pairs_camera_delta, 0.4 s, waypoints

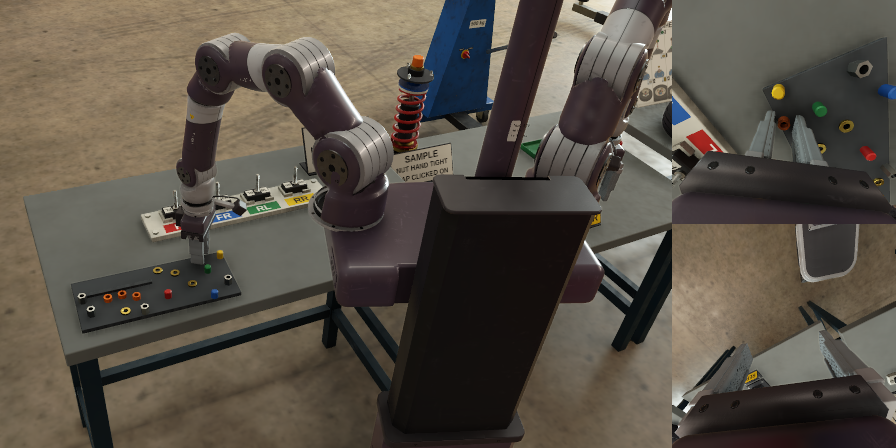R 531 -67 1468, -9 79 60, -99 0 -15, 94. L -302 65 1507, -9 79 60, -14 59 -80, 27. Base. Camera 1013, 9 -79 -60

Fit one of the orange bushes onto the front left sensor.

L: position x=+0 y=-2 z=-1 grip=-27 | base forward=+0 left=+0 turn_left=+0.0
